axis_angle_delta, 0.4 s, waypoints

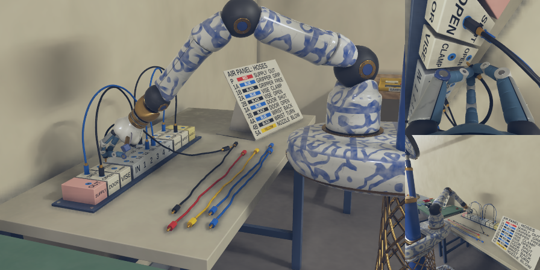R 758 79 104, 71 -9 -70, 69 -8 72, 2, tips 0 -5 141, 12 2 144, -11 2 144. Base. Camera 110 1279 530, 27 -92 -27, -96 -27 -3

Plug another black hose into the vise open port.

position: 1.8 -0.2 -0.5; rotation: 0.87 -0.48 -0.11 0.3; gripper: 0.8; thumb: 0.0 1.1 -0.7; index: -2.4 -0.9 -1.7; middle: 2.3 -0.9 -1.7
base: 0.0 0.0 0.0
